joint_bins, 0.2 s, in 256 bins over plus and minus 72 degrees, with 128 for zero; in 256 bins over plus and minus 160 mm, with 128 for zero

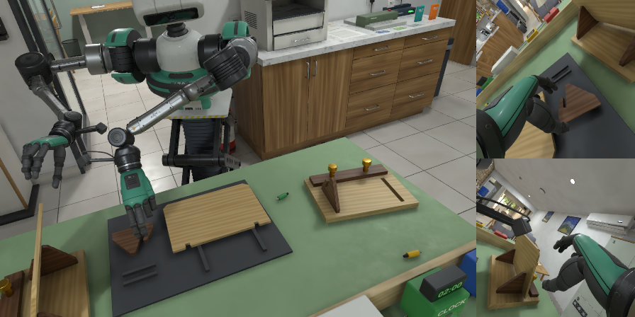R joints 110 71 -117 121 -22 -49 113, 621 -232 211, 79 6 -61, 61 4 79, 75, tips 15 2 125, 24 92 126, 6 92 125, -10 40 66, -22 39 60. L joints 111 2 -118 71 71 -72 103, 620 -21 70, -1 0 -100, -89 -45 1, 78, tips 15 0 124, 24 -93 125, 7 -93 125, -10 -40 66, -22 -39 59. Torso joints 192. Base. Camera 1214 353 665, -82 -13 -55, -11 99 -8

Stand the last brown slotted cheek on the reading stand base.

128 128 128 128 128 128 128 201 128 128 128 128 128 128 128 128 128 128 128 128 128 128 128 128 128 128 128 128 128 128 206 128 128 128 128 128 128 128 128 128 128 128 128 128 128 128 128 128 128 128
